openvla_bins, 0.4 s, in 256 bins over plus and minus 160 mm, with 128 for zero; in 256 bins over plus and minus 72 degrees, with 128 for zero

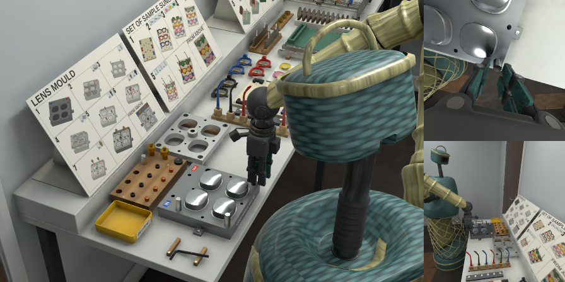R 131 92 1636, 0 81 59, 42 -53 73, 26. Base. Camera 1115, -1 -81 -59

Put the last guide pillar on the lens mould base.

95 103 123 128 128 128 60 128 128 128
